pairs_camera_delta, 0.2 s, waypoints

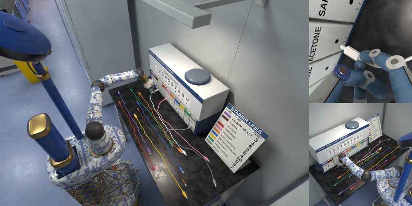R -2 -110 1522, 46 49 74, -80 59 11, 15, tips 0 28 100, 9 3 145, -8 4 145. Base. Camera 1892, -3 -71 -70

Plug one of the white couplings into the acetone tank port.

position x=+2 y=+0 z=+1 rotation rx=+0.0 ry=+0.5 rz=+0.5 grip=-15 thumb thumb_x=+0 thumb_y=+0 thumb_z=+0 index index_x=-14 index_y=-2 index_z=-8 middle middle_x=+13 middle_y=-3 middle_z=-7 | base forward=+0 left=+0 turn_left=+0.0
